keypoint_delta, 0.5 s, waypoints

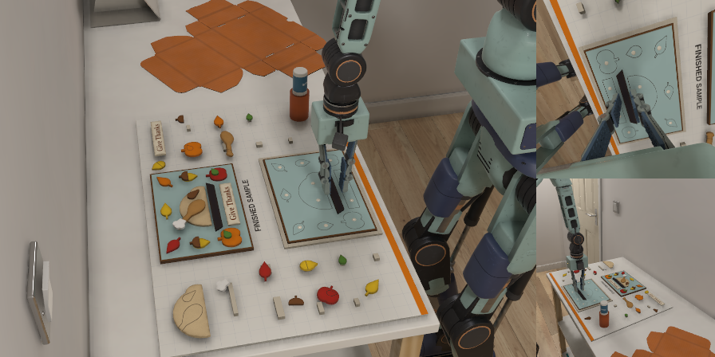R 127 968 1088, 0 100 0, -98 0 -19, 22. Base. Camera 1018, 0 66 75, 100 1 0

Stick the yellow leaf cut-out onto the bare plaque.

R532481343512500476492500527 B500500500
